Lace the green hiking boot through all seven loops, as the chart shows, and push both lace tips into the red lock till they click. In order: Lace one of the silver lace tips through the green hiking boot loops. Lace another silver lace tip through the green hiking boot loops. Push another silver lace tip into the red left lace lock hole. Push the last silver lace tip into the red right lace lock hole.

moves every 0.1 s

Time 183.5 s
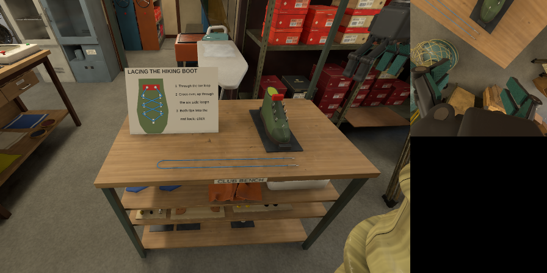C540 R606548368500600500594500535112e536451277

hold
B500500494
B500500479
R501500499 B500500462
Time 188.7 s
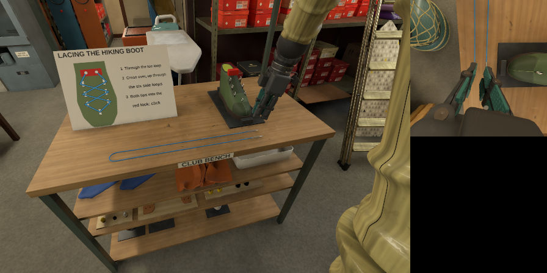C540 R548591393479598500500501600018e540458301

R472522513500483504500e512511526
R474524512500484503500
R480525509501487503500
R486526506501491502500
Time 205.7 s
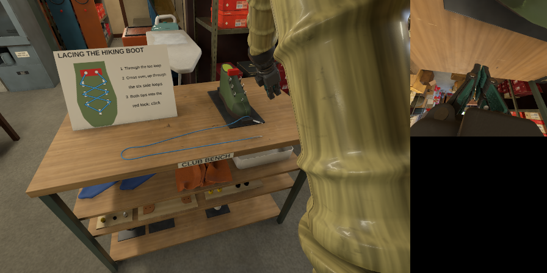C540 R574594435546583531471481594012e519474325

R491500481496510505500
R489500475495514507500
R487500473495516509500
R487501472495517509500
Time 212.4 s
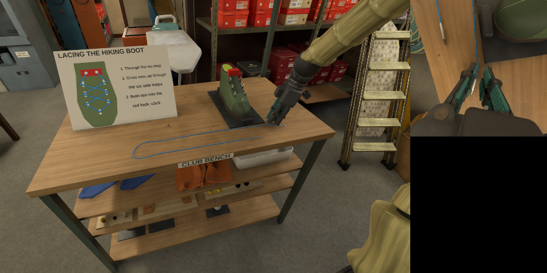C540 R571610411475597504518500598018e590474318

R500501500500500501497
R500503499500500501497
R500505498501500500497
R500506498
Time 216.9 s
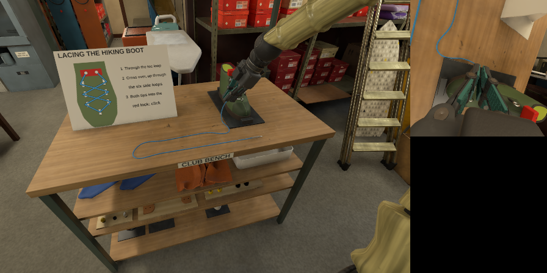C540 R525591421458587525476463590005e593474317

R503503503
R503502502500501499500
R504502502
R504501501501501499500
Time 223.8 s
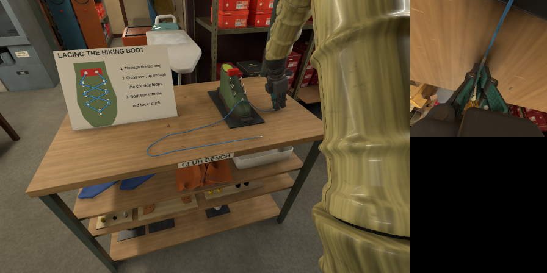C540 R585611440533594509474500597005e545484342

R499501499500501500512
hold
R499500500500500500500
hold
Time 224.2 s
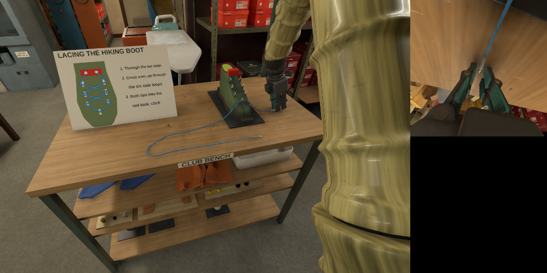C540 R585612440533594509474500597018e544484342

R499499500500500501500
R497497499499500505500
R494494498497500509500
R492493497496500514500
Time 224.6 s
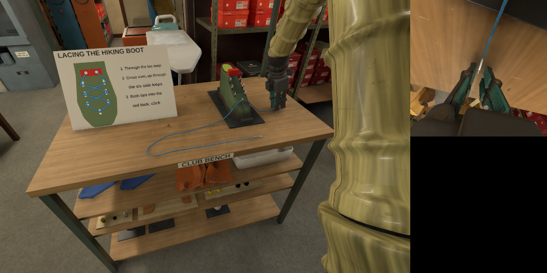C540 R583610440524597506474500597018e551483341

R488496496495500517500
R488498496495500519500
R487500496495500519500e551508498
R487500496495500519500e548511499
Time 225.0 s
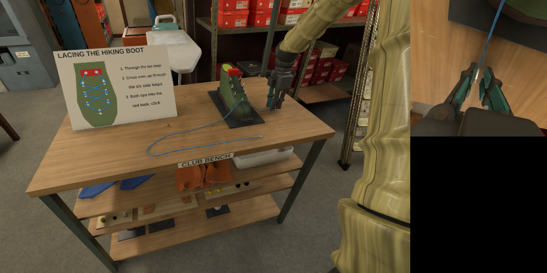C540 R577610438497600499475500597018e572484339

R487501496495500519500e546514500
R489501496496500516500e540514500
R492501497497500513500e531513500
R495499499498500508500e519509501
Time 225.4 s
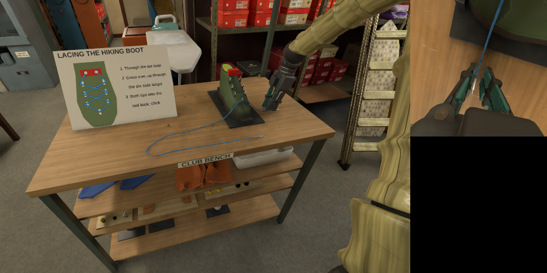C540 R573610437476597494475500597018e588489338

R498499499
hold
R499500499
hold
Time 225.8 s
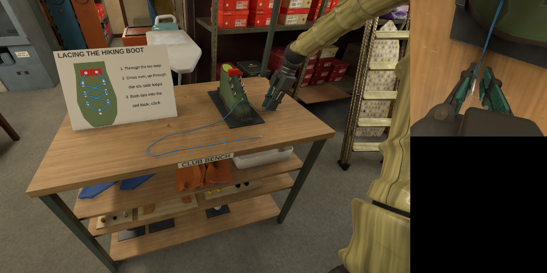C540 R573610437475597494475500597018e590490339

hold
R500501499500498500497
R500502498500496500500
R500504498500496500500
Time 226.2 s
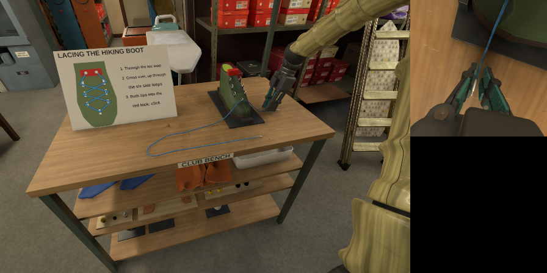C540 R573611437475597493471500596015e590490339

R500505499
R500504499
R500504500
R500499499
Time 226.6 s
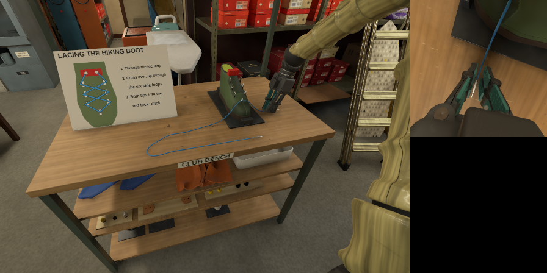C540 R574612437475597492470500595015e591491340

hold
hold
R499499500
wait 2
R500500500500500500485
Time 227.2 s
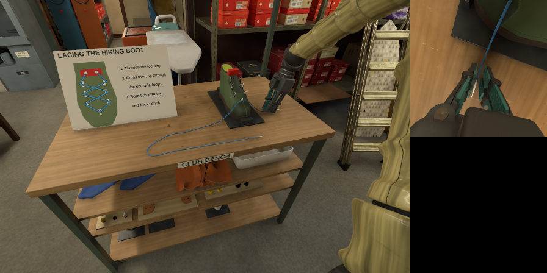C540 R574612436475597492470500595015e591491339

hold
hold
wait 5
R499499499
hold
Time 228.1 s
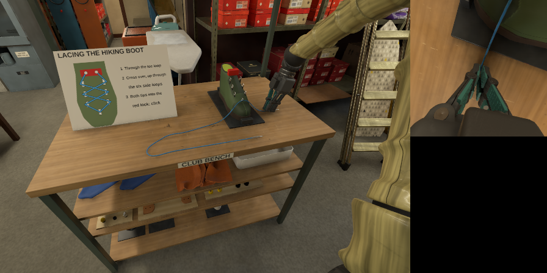C540 R574612436475596492470500595005e591491339

hold
R499498499
R499493500
R498485500500499500500
R495472500501499500500
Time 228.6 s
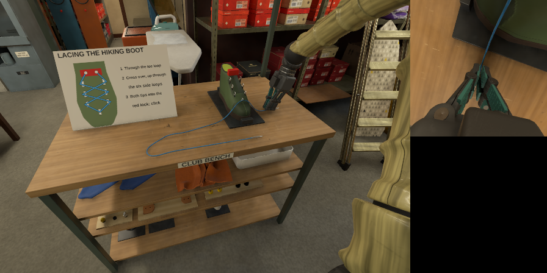C540 R573609436475596492470500595005e591490338

R491460500502498501500
R486452500503497502500
R484450501504497502500e497482481
R483449501504497503500e496482481
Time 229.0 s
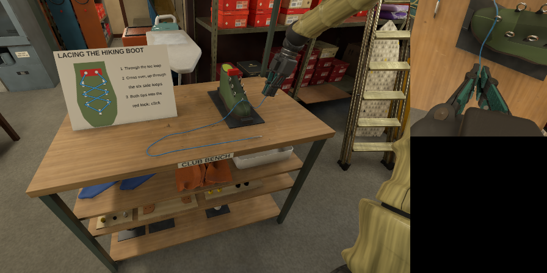C540 R568591437473596496466495594005e590483331

R482448501504497503500
R481448501504496503500
R479451501504496503500
R475458499504497504500
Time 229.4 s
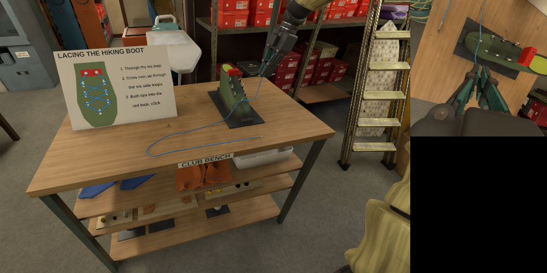C540 R560568438469595500462487591005e589477323

R468466496504497504500
R460476493504496504500e489489489
R452484492504496503500e486490491
R448488491504497503500e487491492
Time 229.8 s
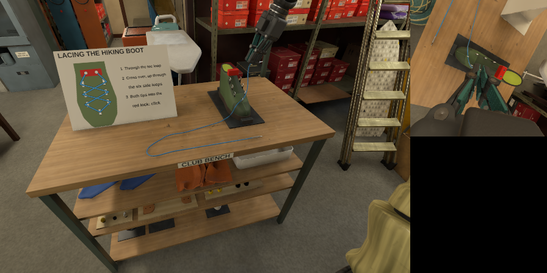C540 R546558436465593504458480589005e585472318

R449490489504497504500e488492493
R451496489504497504500e489494495
R452504489504497504500e491496498
R456516489504496504500e495499502
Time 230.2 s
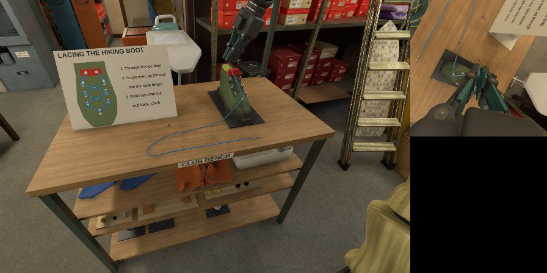C540 R522556431460591508455473585005e579469316

R461527489504496505500e498502506
R464536489504497505500e500506509
R466538489503497504500
R474537488503497504500
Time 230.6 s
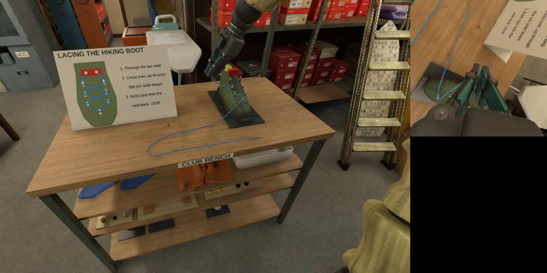C540 R505569426454588510452466581005e578471320

R486532488504497504500
R509524487504497505500
R529516487504497505500
R544510488503497504500e549511488
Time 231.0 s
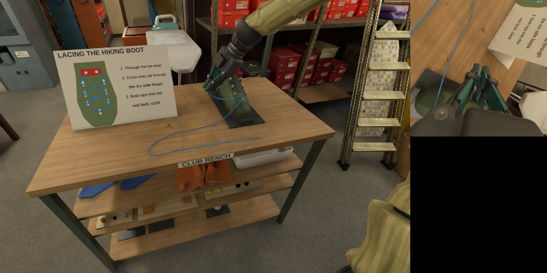C540 R508580421448584513451458576005e590475320

R548508490503497503500e546512486
R542507496502497502500e539513490
R535507503501498501500e528513496
R526507509e517511502
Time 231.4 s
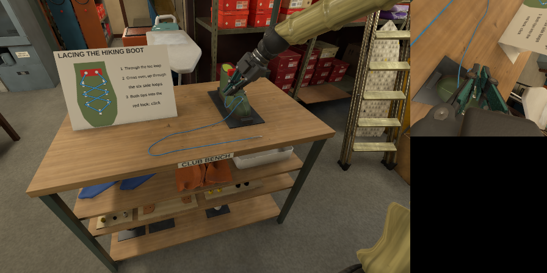C540 R525583419444582514450453573005e607481316

R519506513e509510506
R512504511500500500500e504506506
R507503507
R503501504
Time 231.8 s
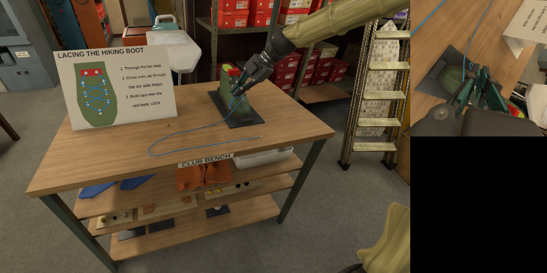C540 R532586423444582514450453573005e610484318

R501500501
hold
hold
hold
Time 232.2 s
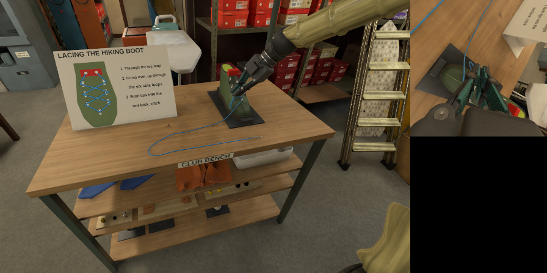C540 R532586424444582514450453573005e610484319

R500501501
R501502503
R502503504501500500500
R502503504
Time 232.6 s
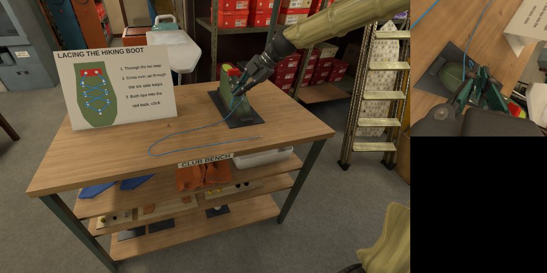C540 R533587425444581514450453572005e610485319

R502502504501501500500
R502501504500502500500
R502501504500503500500
R503501504501504499500
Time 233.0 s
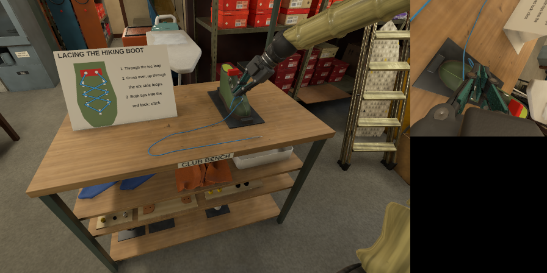C540 R534588427444581516452452573005e610486320

R503501504502504499500
R503500504501504499500
R503500504501505500500
R503500504501506500500
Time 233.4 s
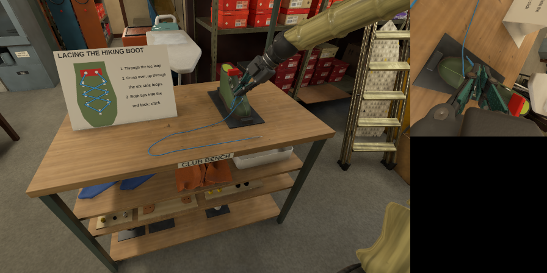C540 R536588429446581522457451576005e609484319

R503500503501508501500
R502500503500509501500
R503500504500510501500
R503500504500510502500
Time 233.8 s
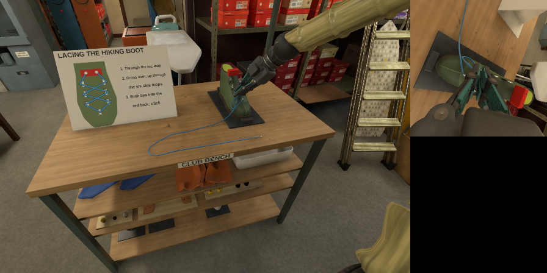C540 R537589431448580529469451581005e607482318

R501499502500507502500
hold
R500500500
hold
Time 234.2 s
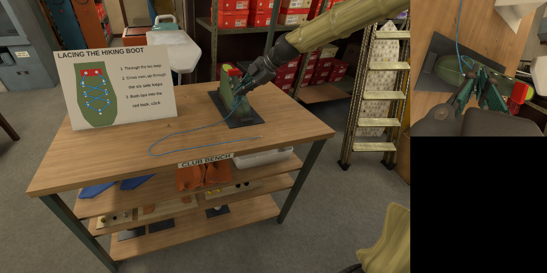C540 R538588431448580531473450582005e607481317

hold
hold
R499500499500500500510
R499499499500500500509
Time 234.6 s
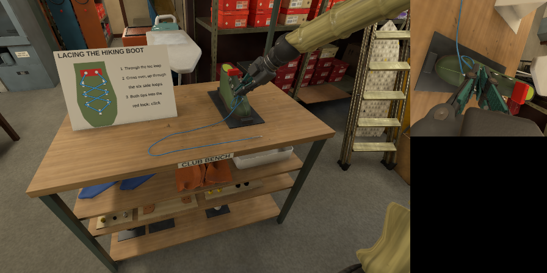C540 R537589431448580531473450582010e607481317

hold
hold
R500498499
R500495497
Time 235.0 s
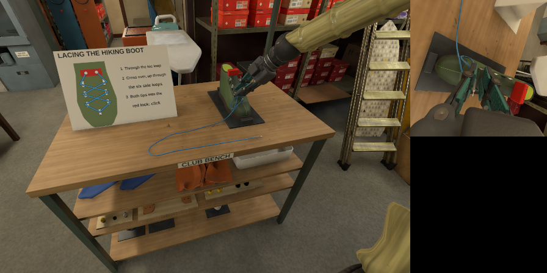C540 R537588431448580531473450582015e607481317

R500492495
R500490494
R499492495
R499496498
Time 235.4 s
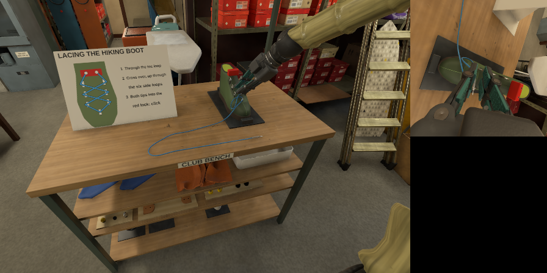C540 R538585429448580532473450582015e607479314

hold
R500500500
hold
R501499500500500498500
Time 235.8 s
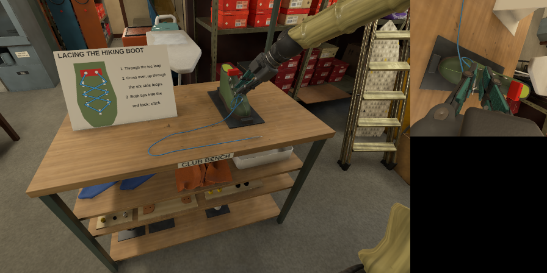C540 R538585429448580531473450582015e607479314

R505500503500501494500
R510500506499502490500e464482500
R514501508499504486500e451478500
R516501509500504484500e445478501
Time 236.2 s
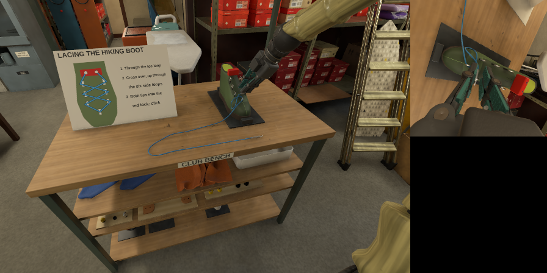C540 R543585432463587532469456584015e594473314

R518501509500504483500e442481503
R517501510499504483500e442485504
R515503510500504484500
R512507508500504487500
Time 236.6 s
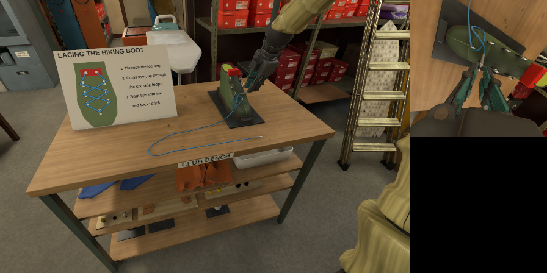C540 R550586435484593533464463586015e571467316

R506511507500503492500
R501513507
R500512505
R500507502
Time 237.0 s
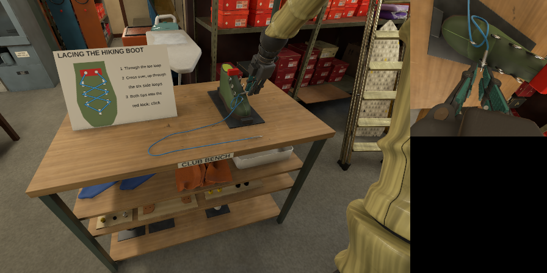C540 R551591438491594533464466587015e564468320

R499502500
hold
R499500500500500500485
hold
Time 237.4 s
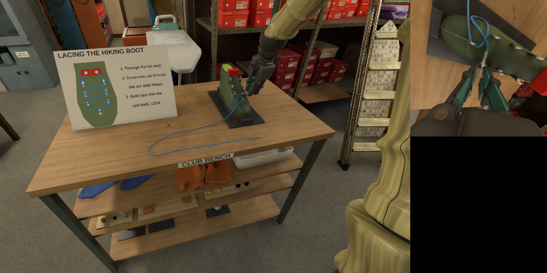C540 R551592439491594533464466587014e564468321

hold
hold
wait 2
R502499500501500498500
R504497501501499497500
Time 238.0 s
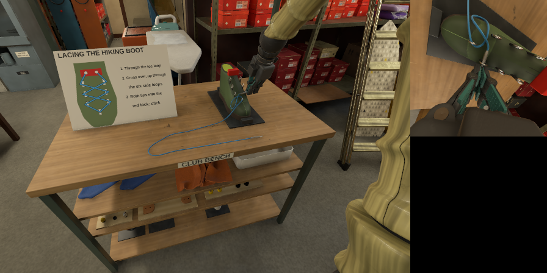C540 R551592439492594534463466587002e563468321

R507495503502499495500
R511494505503500494500
R513494506503499494500
R515493507502498494500
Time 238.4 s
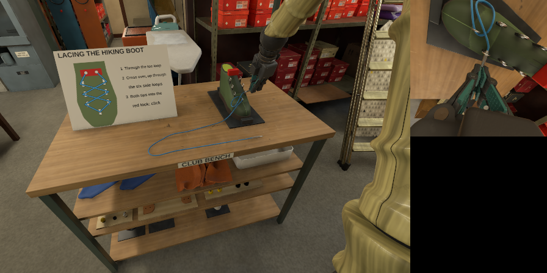C540 R556589441499593537459466585002e559467320

R522495509500500494500
R528498509498501495500
R535505509494504496500
R542512508490507496500e499516524
